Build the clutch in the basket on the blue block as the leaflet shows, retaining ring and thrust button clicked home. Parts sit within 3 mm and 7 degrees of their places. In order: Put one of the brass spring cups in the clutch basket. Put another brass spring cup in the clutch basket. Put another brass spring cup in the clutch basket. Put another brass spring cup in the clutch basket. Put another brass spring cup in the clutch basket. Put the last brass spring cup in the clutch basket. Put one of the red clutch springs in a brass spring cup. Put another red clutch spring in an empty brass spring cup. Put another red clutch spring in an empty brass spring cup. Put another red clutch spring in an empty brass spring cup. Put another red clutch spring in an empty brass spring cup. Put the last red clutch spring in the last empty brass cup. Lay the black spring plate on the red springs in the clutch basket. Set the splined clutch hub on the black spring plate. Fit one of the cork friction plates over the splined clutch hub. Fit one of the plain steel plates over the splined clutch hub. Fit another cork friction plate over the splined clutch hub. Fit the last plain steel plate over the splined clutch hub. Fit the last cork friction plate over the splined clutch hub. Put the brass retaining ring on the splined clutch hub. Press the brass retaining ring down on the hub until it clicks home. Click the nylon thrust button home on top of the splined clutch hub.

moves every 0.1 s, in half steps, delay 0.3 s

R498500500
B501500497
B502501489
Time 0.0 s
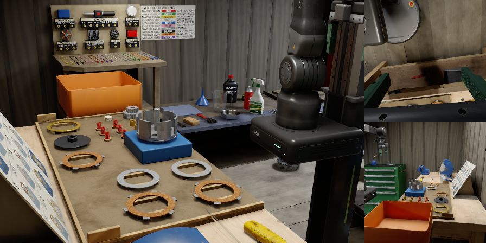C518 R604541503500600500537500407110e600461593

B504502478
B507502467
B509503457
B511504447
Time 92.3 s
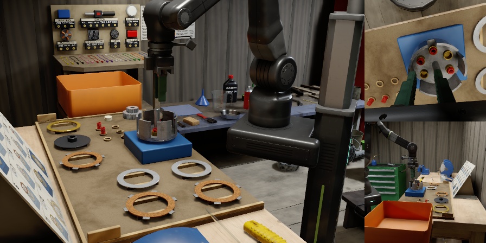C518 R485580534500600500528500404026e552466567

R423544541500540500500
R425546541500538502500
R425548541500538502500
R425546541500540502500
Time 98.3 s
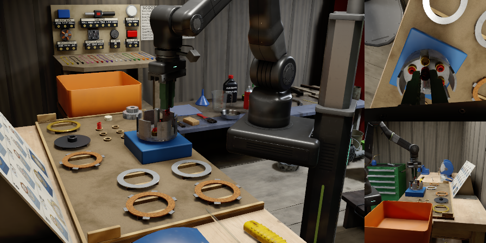C518 R492582521500600500443500418013e553467562

R500538502
R500546502500500498500
R502544502
R500538502
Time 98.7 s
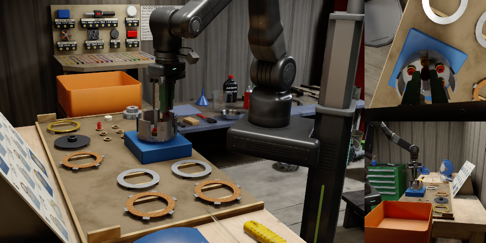C518 R492585521500600499443500418013e552468562

R501532504
R501522504
R502516502
R502508502
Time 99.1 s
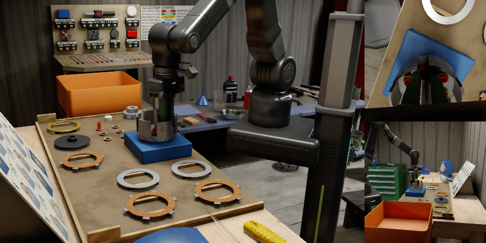C518 R492594521501600500443500418013e548470557

hold
hold
R500498500500500500505
hold
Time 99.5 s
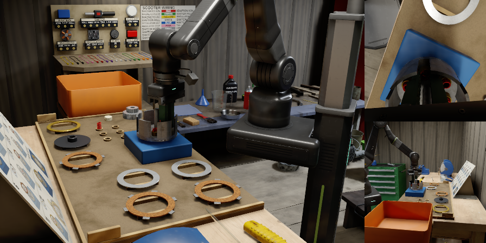C518 R492597521501600500443500418013e546471555

hold
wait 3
R500474502
R501450504500500500508
R498434509
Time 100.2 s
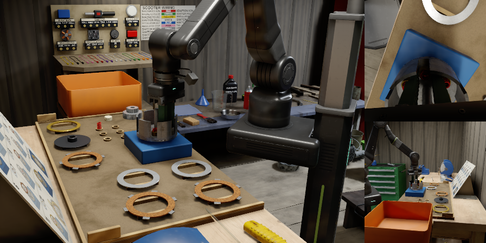C518 R492597521501600500443500418018e546471555

R487434513
R464450530
R443474549
R426498563
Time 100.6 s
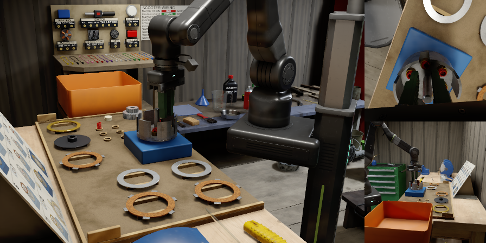C518 R491586522501600500443500418018e550469560

R419514569
R417526569
R417532569500500502500
R419538569
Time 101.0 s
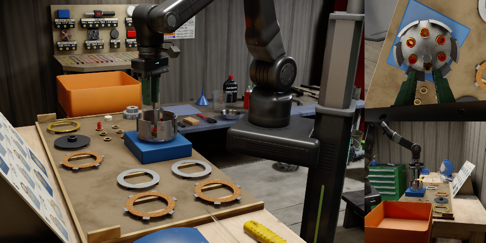C518 R478582532501600500443500418026e547468564

R421540568
R423542568
R422544566
R424546566
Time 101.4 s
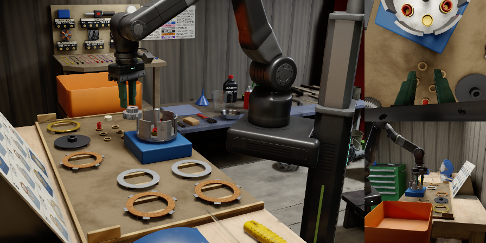C518 R460590547501600499443500418026e533474565

R428546563
R442540552501500504500
R457530536
R480514519
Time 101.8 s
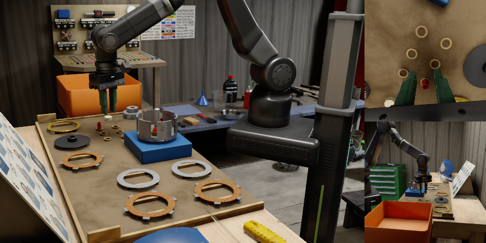C518 R443600561501600499443500418026e517482568

hold
hold
hold
hold
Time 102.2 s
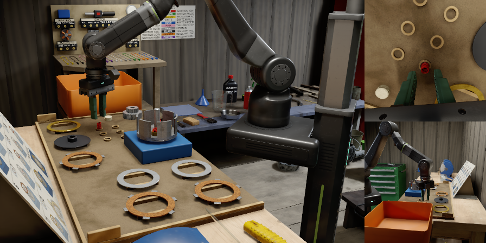C518 R435605568500600500443500418026e508489571

hold
hold
R504496499
hold
R504498501
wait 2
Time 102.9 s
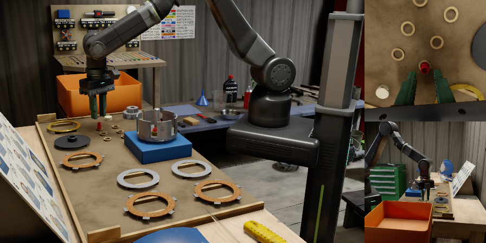C518 R435605567500600500443500418026e508489570

R504508499
R506518499
R504522499
R502520502
R502516502
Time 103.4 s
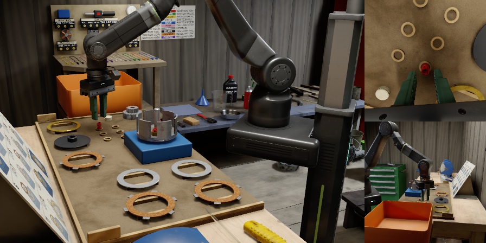C518 R436606567500600500443500418026e508489570

R502510502
hold
hold
R502498500500500500485
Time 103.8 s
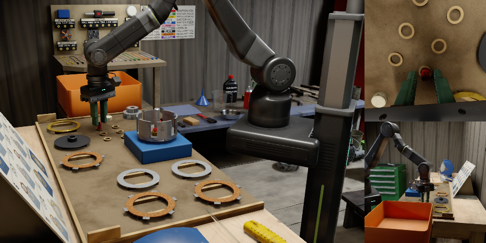C518 R436611567500600500443500418026e506491570

hold
hold
hold
hold
hold
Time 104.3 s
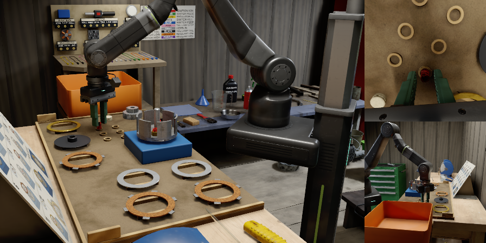C518 R436611567500600500443500418018e506491570

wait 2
R504476501
R506450499
R518428488
R535422472
R554426455
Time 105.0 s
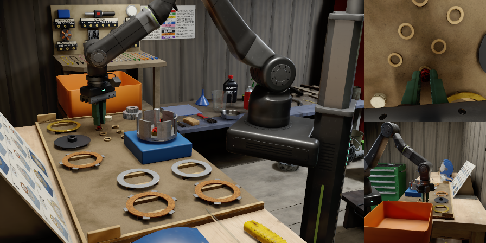C518 R436610567500600500443500418013e507491570

R568438446
R575450439
R578460436
R582468433
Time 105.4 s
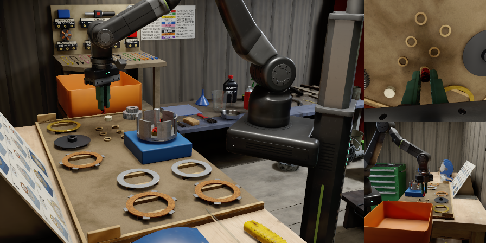C518 R442594561499600500443500418013e518482569

R583474431
R581478431
R578484434
R566490447
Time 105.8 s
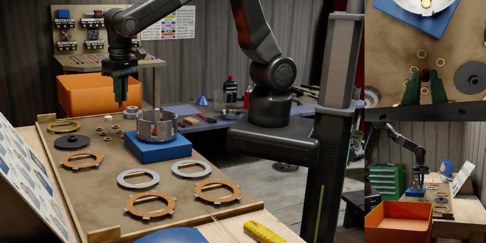C518 R459585548499600500443500418013e533474566

R549496463
R526498480
hold
hold
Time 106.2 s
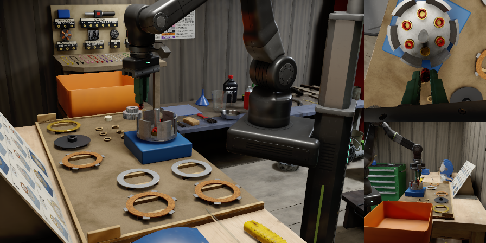C518 R475582533499600500443500418013e544469564

hold
hold
hold
hold
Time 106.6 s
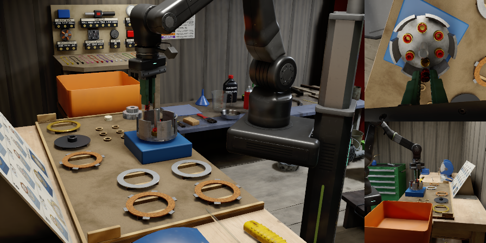C518 R478582531500600500443500418013e546469564

R498498502
hold
R500500502
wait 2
R502518502
R502538502
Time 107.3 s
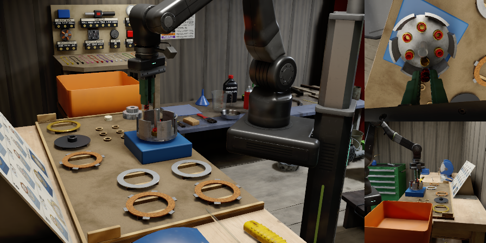C518 R478582531500600500443500418013e546469564

R502546502
R502544502
R502538502
R500530502
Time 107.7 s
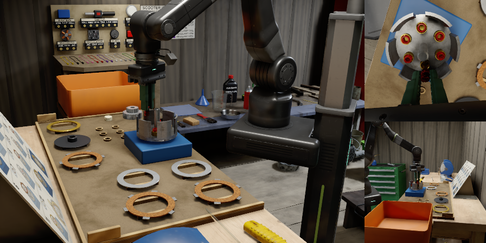C518 R478587531500600500443500418013e544470562

R500524502
R502518502
R502508502
hold
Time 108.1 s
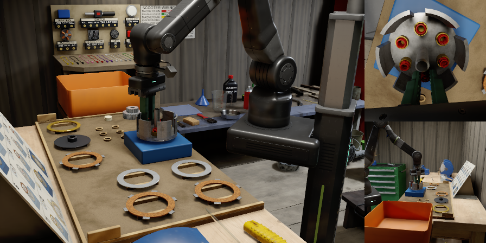C518 R478595531500600500443500418013e540473559

hold
R500498502500500500505
hold
hold
hold
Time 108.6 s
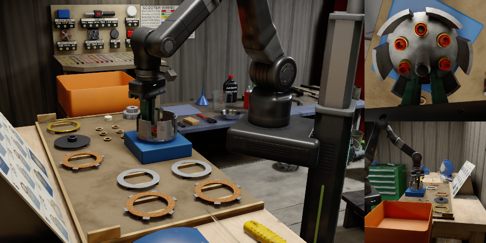C518 R478597531500600500443500418013e539473558

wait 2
R502478502
R502454502
R502430502
R500422502500500500523
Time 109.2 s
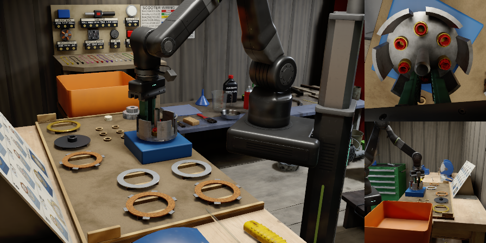C518 R478597531500600500443500418018e539473558

R488438503500492500500
R476466503500484500500
R454496504500478500500
R436516506500472500500
